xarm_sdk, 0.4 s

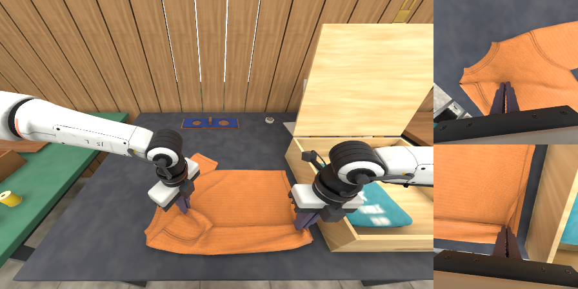R 308 -241 835, -5 0 -100, 0 -100 0, 3. L 361 101 830, 0 0 -100, 84 -54 0, 4. Base. Head 0 42. Camera 154 0 1287, 74 0 -67, 0 -100 0
right.set_servo_cartesian([307.9, -241.3, 835.3, 179.8, 2.8, -0.2])
right.set_gripper_position(21)
left.set_servo_cartesian([361.1, 100.9, 830.1, -179.8, 0.1, 57.3])
left.set_gripper_position(29)
base.move(0.0, 0.0, 0.0)
head.move(0.0, 42.1)

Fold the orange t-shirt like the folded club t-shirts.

right.set_servo_cartesian([294.0, -241.2, 832.4, 179.9, 2.8, -0.2])
right.set_gripper_position(0)
left.set_servo_cartesian([361.7, 100.9, 826.7, -179.9, 0.0, 57.3])
left.set_gripper_position(8)
head.move(0.1, 42.1)
